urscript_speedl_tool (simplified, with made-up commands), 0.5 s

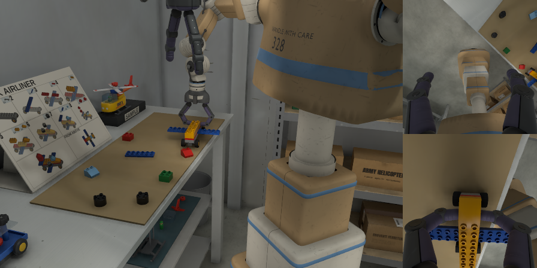R -18 487 1320, -2 100 1, 98 2 -18, 25, tips 0 -22 127, 0 20 127. L -36 131 731, 0 100 0, -42 0 91, 126, tips 0 75 146, 0 -74 147. Base. Camera 1326, 0 36 93, 100 0 0

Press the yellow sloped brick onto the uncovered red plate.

right: speedl(in_tool([0.003, -0.002, -0.020, 0.00, 0.00, 0.00]), a=5)
right: rq_move(234)
right: set_thumb([0.000, 0.000, 0.000])
right: set_index([0.000, 0.000, 0.000])
left: speedl(in_tool([0.001, 0.002, 0.000, 0.00, 0.00, 0.00]), a=5)
left: rq_move(0)
left: set_thumb([0.000, 0.000, 0.000])
left: set_index([0.000, 0.000, 0.000])
set_base([0.000, 0.000, 0.000])
